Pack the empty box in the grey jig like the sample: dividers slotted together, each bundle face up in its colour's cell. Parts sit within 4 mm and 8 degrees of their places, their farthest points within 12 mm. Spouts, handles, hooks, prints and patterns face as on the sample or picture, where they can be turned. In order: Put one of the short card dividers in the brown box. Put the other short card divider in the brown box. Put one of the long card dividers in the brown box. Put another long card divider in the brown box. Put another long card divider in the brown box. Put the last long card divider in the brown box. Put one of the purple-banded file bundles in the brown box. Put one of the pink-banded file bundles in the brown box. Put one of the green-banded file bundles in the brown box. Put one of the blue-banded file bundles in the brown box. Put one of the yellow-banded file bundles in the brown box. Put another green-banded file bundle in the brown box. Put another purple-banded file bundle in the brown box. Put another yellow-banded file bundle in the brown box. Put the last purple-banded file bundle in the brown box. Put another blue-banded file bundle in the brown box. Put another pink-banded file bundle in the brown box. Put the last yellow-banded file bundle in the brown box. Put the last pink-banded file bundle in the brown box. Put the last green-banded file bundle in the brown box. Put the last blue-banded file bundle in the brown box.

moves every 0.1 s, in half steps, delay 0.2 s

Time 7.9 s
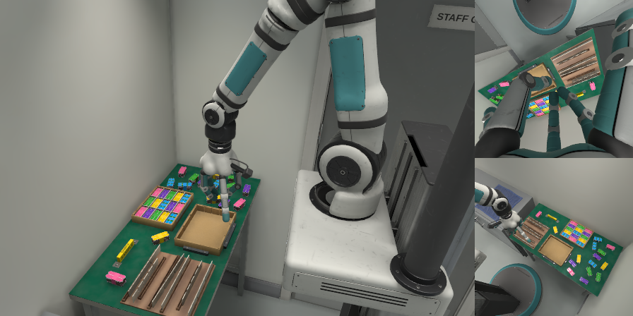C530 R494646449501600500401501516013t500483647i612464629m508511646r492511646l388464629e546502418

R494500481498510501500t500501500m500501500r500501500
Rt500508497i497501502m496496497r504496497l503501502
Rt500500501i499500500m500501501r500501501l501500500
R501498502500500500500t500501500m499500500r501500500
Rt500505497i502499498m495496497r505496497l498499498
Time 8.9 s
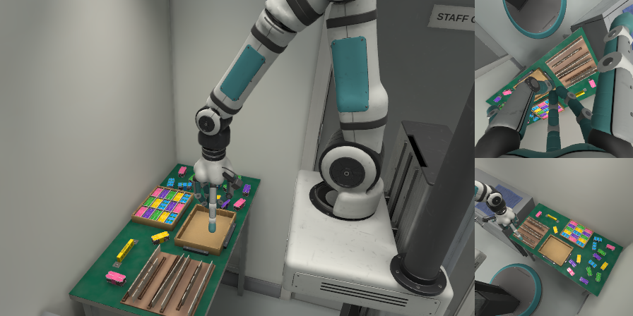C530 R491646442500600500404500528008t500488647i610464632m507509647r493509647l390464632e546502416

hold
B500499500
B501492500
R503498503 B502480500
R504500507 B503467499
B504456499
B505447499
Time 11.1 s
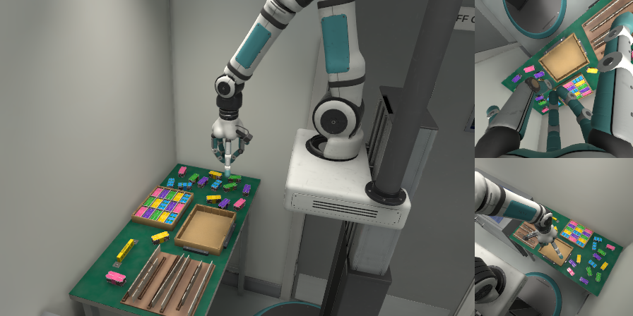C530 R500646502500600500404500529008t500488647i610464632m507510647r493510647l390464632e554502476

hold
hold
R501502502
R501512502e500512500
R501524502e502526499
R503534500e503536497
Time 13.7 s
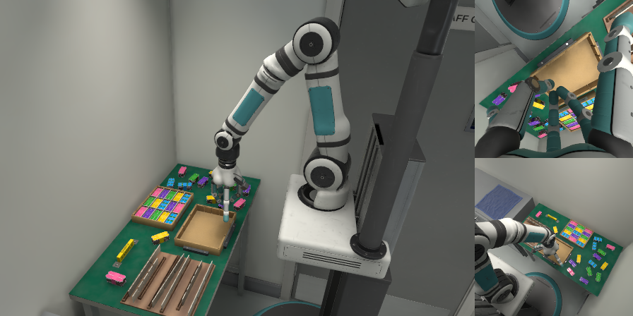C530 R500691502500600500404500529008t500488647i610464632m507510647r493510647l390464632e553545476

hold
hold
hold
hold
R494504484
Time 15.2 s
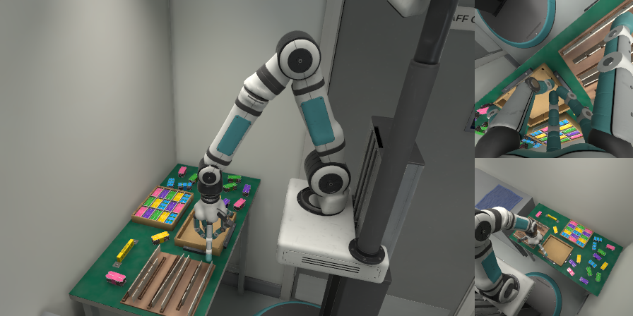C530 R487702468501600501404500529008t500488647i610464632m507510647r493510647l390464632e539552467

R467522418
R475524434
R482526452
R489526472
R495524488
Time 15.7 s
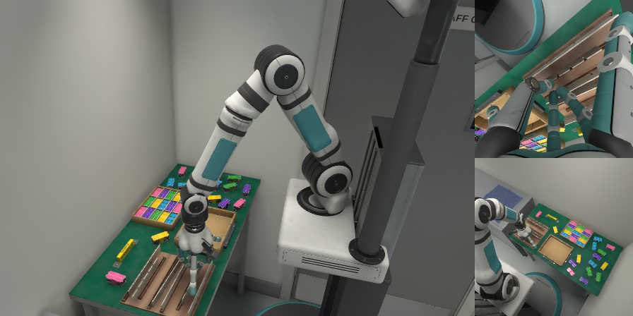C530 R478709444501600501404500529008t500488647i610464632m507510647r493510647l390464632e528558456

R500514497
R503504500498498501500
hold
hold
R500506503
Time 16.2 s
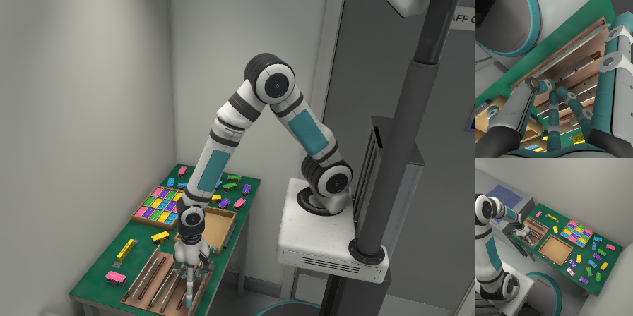C530 R476714440500600500404500529008t500488647i610464632m507510647r493510647l390464632e523562453

R498516501
R498520501
R501516502
R501508502
hold
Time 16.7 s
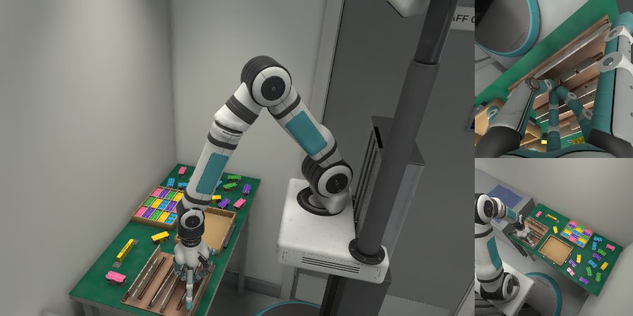C530 R476717440500600500404500528008t500488647i610464632m507510647r493510647l390464632e521564453

hold
Rt500502500i503499497m499498500r501498500l497499497
Rt500505500m497496500r503496500
Rt500506500m496496500r504496500
Rt500506500m495494502r505494502
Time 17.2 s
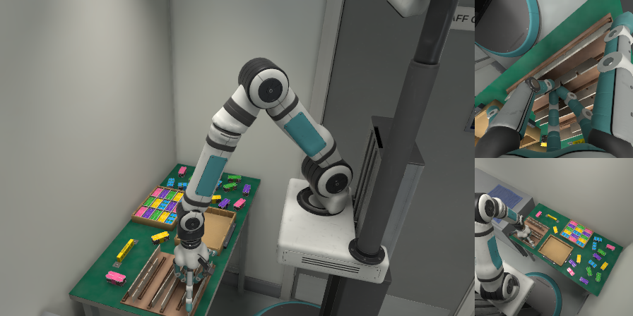C530 R476718440500600500404500528008t500488647i610464632m507510647r493510647l390464632e520565452

Rt500503498i502499498m496496499r504496499l498499498
Ri501500499m497497495r503497495l499500499
R504498502i500499500l500499500
R504482502i499500500l501500500
R503464503
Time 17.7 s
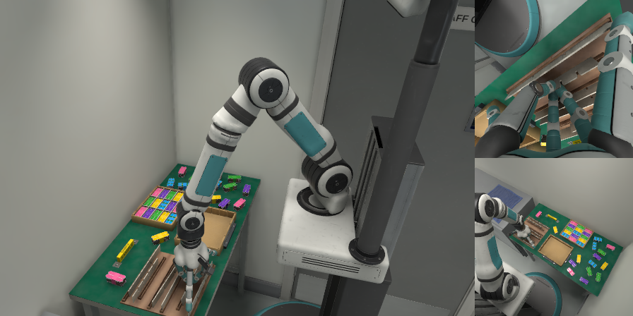C530 R476718440500600500404500528002t500492647i610464632m506507650r494507650l390464632e520564452

R502454506t500501499
R503454510500494500500i498501502l502501502
R505460522500484500500
R506468532500476500500
R508480543500472500500
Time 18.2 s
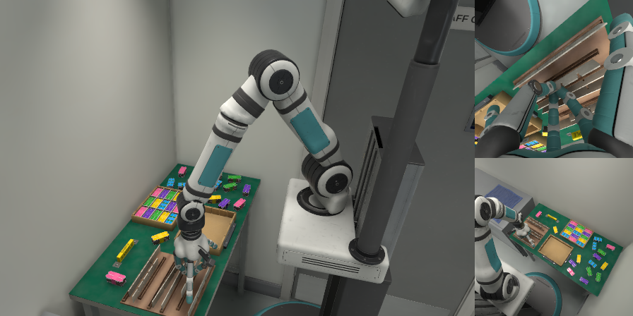C530 R476710441500600500404500527003t500493646i608465633m507508647r493508647l392465633e526559455

R510490552500468500500i499500501
R511496559500464500500
R511498562500464500500l501500500
R511498562501462502500i501500499
R511498562501462502500
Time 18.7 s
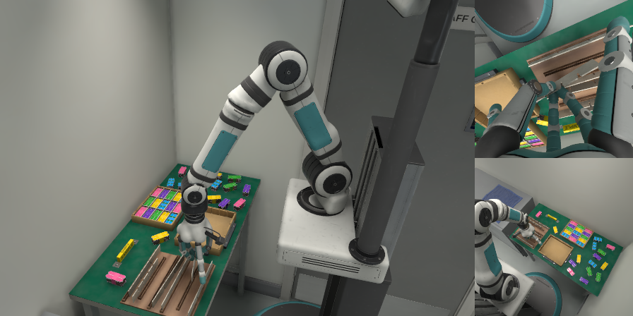C530 R477705453500600499400500499003t500493646i606465635m507508647r493508647l394465635e531556461

R512498563500462500500
R512500563502462499500i499500500
R511500562503462500500
R512498561501464502500i499500501
R512498561500464500500
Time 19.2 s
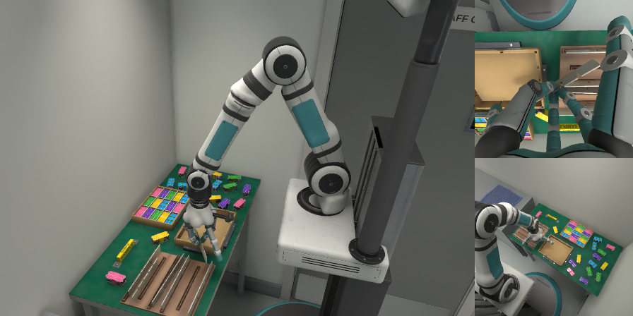C530 R480705470500600499407500464003t500493646i606465635m507508647r493508647l395466635e532555469

R511498562500462500500
R511498562503462500500
R512498563503462500500
R511500562500462500500
R511500562500462500500
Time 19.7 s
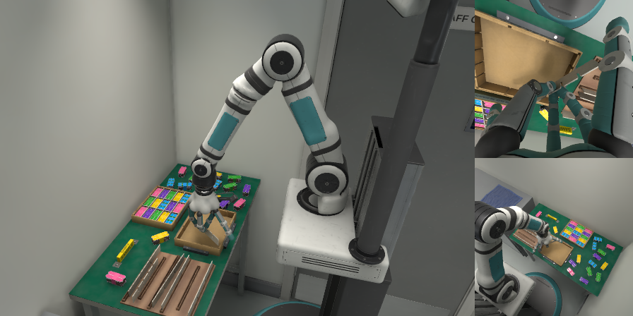C530 R482705487500600500425499434003t500493646i606465635m507508647r493508647l395466635e534555476

R511500562501462502500
R512500561503464500500
R511506556502466499500
R509512548500470500500
R506518529501476502500
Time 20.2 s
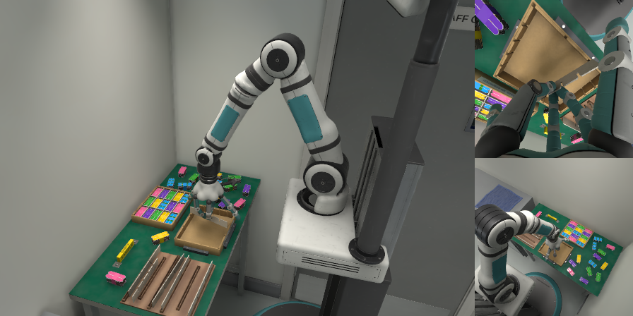C530 R484705502499600499450499414003t500493646i606465636m507508647r493508647l395466635e534556483

R503520513501482502500
R503512503500490500500
hold
R503498500
hold
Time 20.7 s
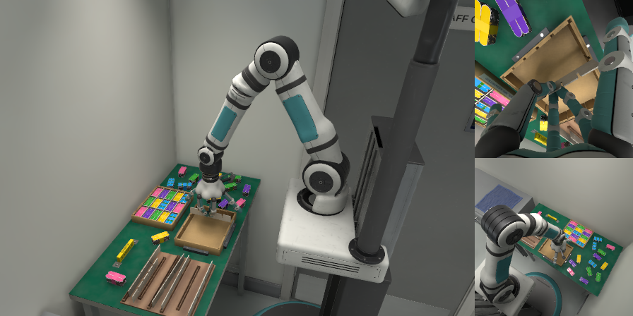C530 R485710510500600499471499404003t500493646i606465636m507508647r493508647l395466635e531559488

R501500502
R501502502502500499500
R501504502503498500500
R501506502
R503510500500500500500
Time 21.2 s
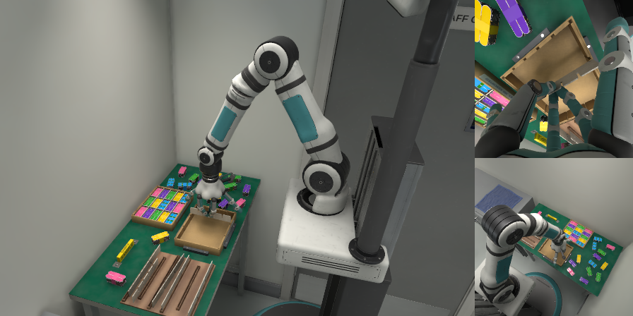C530 R486710511500600500471500404003t500493646i606465636m507508647r493508647l395466635e531559488

R503512500
R502512499
R500514500
R501518502
R503520500
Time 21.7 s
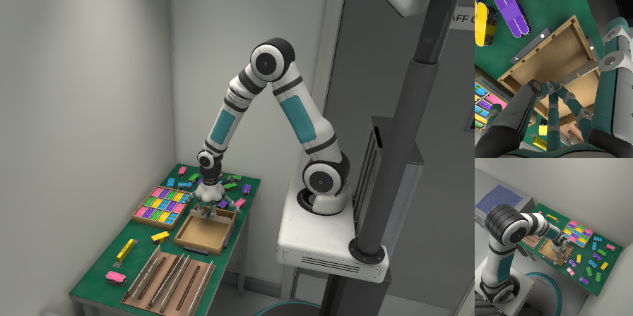C530 R485713511500600500472500404003t500493646i606465636m507508647r493508647l395466635e528561489

R503518500
R503516500
R503510500
R503504500
hold
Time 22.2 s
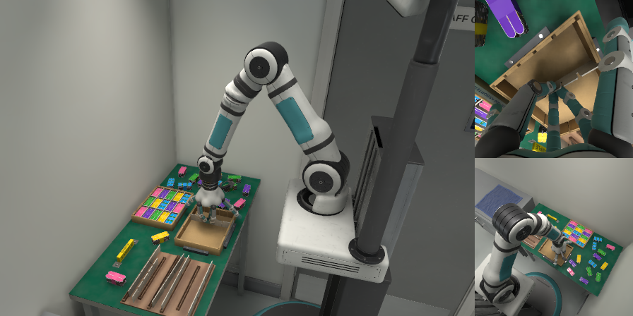C530 R485719511500600500472500404003t500493646i606465636m507508647r493508647l395466635e524564491

hold
hold
Rt500501500m499499499r501499499
R500498500t500499500m500499500r500499500
Rm500501500r500501500
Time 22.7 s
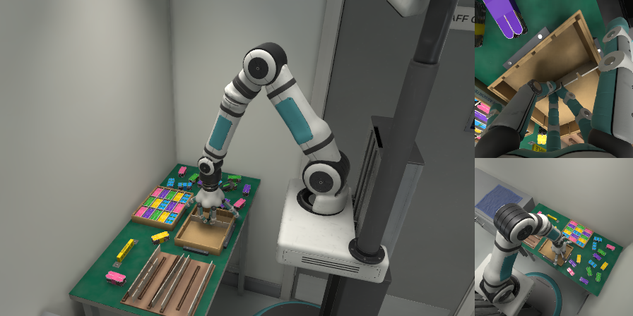C530 R486719511500600500472500404003t500493646i606465636m507508647r493508647l395466635e524564491

Rm500501500r500501500
Rt500499500m501501500r499501500
Rt500498500m501501500r499501500
hold
Rt500498500i504499497m500500499r500500499l496499497
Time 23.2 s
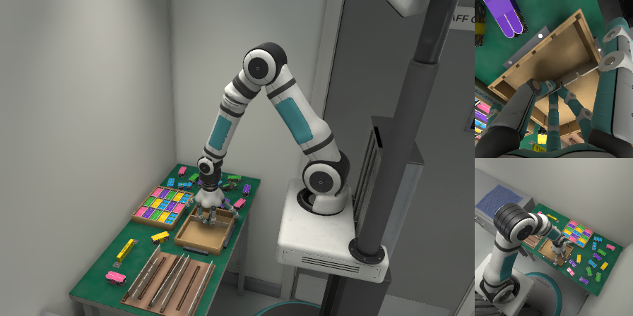C530 R485719511500600500472500404007t500491646i606465636m508509648r492509648l395466635e524564491

R503490500i505498495m499500499r501500499l494498496
R502476499i505499495
R499464496500496500500i503499497l496499497
R494460490500490500500i502499498
R487466479500484500500i505499496
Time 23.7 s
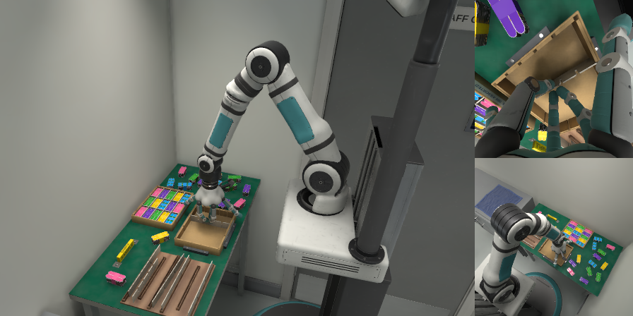C530 R485716511500600500472500404008t500489646i608465634m508510647r492510647l389464631e526563490

R482476470500478500500i503499498
R476484463500474500500i504499496
R470492452500468500500
R465496443498464501500
R462498440498464501500
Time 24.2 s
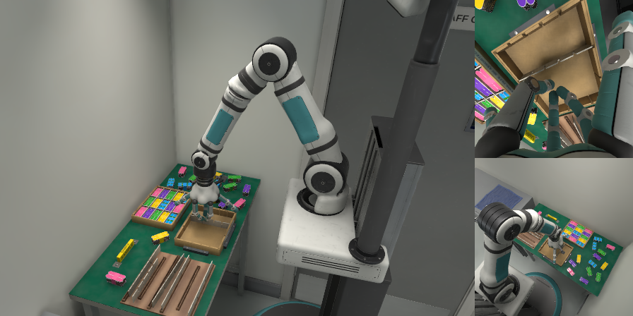C530 R480709503500600501491501400008t500489646i611464631m508510647r492510647l387463629e529559484

R462498443500464500500
R463500442500464500500
R461498442498462501500
R462498440498462501500
R463498442498464501500
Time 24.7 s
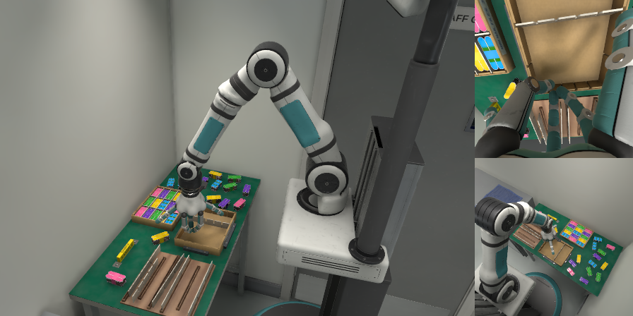C530 R470709486500600501526501403008t500489646i612464629m508510647r492510647l387463629e524560477

R462498443500464500500
R462498443500464500500
R463500442497462500500
R461498442498462501500
R461498442498464501500
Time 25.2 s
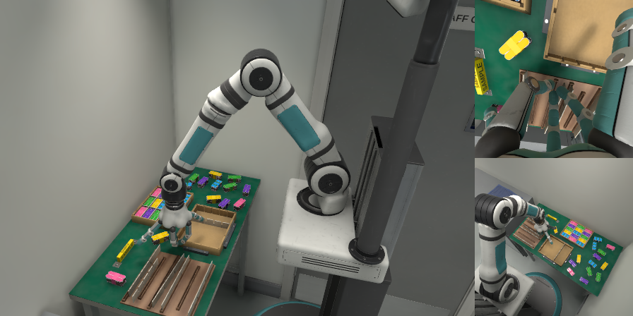C530 R459709470500600501558501418008t500489646i612464629m508510647r492510647l387463629e519563469

R463498442498464501500
R463498442500464500500
R462498443500464500500
R462498443498464501500
R466502448498466501500
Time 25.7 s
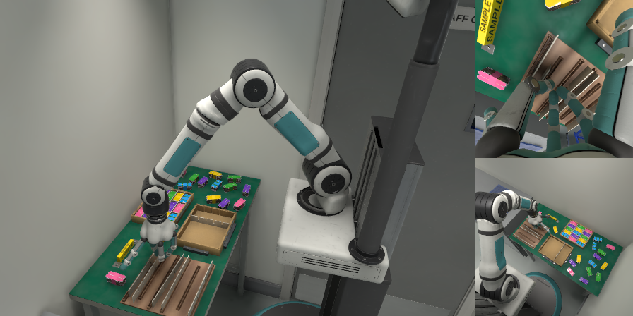C530 R448709453500600501582501443008t500489646i612464629m508510647r492510647l387463629e514568461

R474510457500470500500
R481516472500476500500
R490520485498482501500
R498516494498490501500
R502506499498496501500
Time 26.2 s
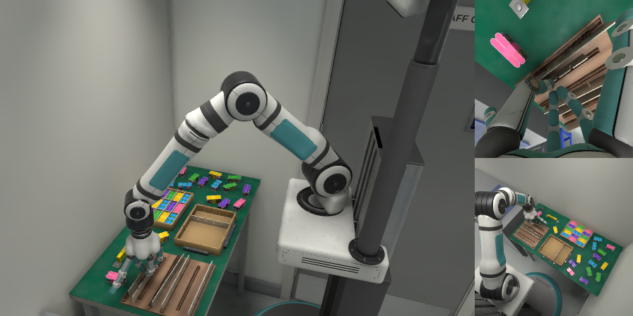C530 R440712442500600501595500468008t500489646i612464629m508510647r492510647l387463629e509574455

hold
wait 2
R501498502
R501500502
R503508500
R503518500
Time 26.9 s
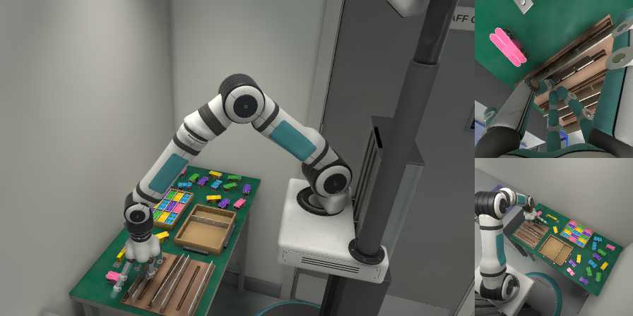C530 R440714441500600500596500471008t500489646i612464629m508510647r492510647l387463629e507575454

R504518499
R504512499500500500500
R504506502
hold
hold
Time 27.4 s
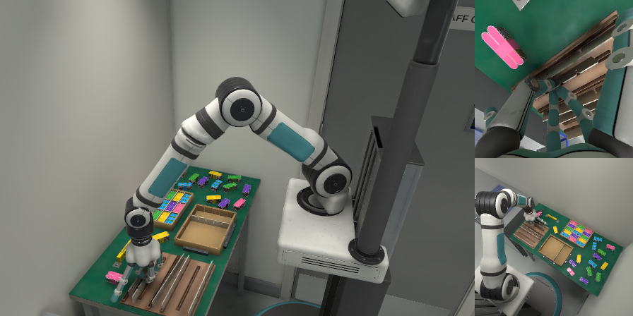C530 R440718441500600500596500471008t500489646i612464629m508510647r492510647l387463629e506577454

Rt500501501m498498500r502498500
Rt500504501m496496500r504496500
Rt500505500m496495500r504495500
Rt500506499m495494501r505494501
Rt500503498i499500501m497497498r503497498l501500501
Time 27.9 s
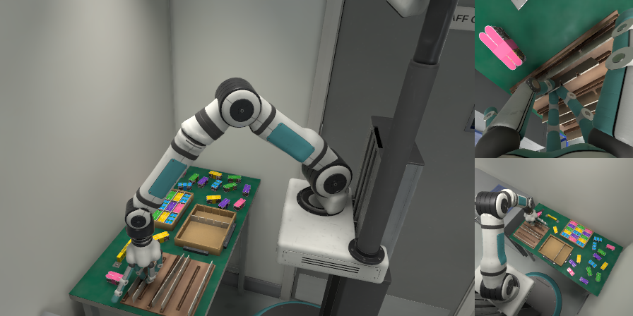C530 R440718441500600500596500471006t500490647i612464629m507509648r493509648l387463629e505578454

Ri497501503m497498496r503498496l502501502
R503496500i496501504l503501502
R501482502i495502504l503501502
R501466502i497501503l502501502
R504454505500502500500l503501503
